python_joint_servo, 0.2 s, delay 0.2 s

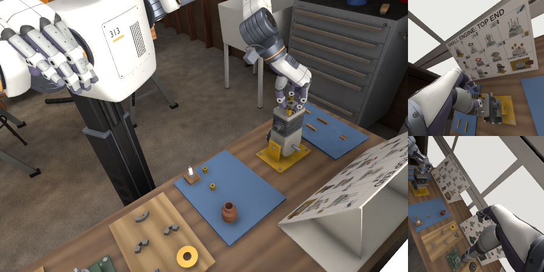R joints 51 117 2 129 -59 86 -145, 292 -344 495, 0 0 -100, 100 0 0, 96, tips 15 -12 123, 21 106 124, 4 106 125, -13 107 122, -28 104 102. L joints 109 24 -113 101 66 -62 83, 591 42 226, -1 0 -100, -100 6 1, 9, tips 16 -30 124, 15 -64 125, 7 -44 66, -10 -41 59, -21 -39 54. Torso joints 801. Base. Camera 659 -577 668, -37 65 -67, 91 41 -10
right.servo_j([0.883, 2.045, 0.035, 2.246, -1.034, 1.500, -2.535])
right.gripper.move(0.096)
right.move_thumb(0.015, -0.012, 0.123)
right.move_index(0.021, 0.106, 0.124)
right.move_middle(0.004, 0.106, 0.125)
right.move_ring(-0.013, 0.107, 0.122)
right.move_little(-0.028, 0.104, 0.102)
left.servo_j([1.895, 0.423, -1.976, 1.768, 1.152, -1.089, 1.450])
left.gripper.move(0.009)
left.move_thumb(0.016, -0.030, 0.124)
left.move_index(0.015, -0.064, 0.125)
left.move_middle(0.007, -0.044, 0.066)
left.move_ring(-0.010, -0.041, 0.059)
left.move_little(-0.021, -0.039, 0.054)
torso.move(0.801)
base.move(0.000, 0.000, 0.000)

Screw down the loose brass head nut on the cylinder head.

right.servo_j([0.881, 2.045, 0.036, 2.247, -1.034, 1.498, -2.533])
left.servo_j([1.862, 0.148, -1.965, 1.504, 1.357, -1.613, 2.172])
left.move_index(0.015, -0.063, 0.125)
left.move_middle(0.007, -0.044, 0.072)
left.move_ring(-0.010, -0.040, 0.065)
left.move_little(-0.021, -0.039, 0.058)
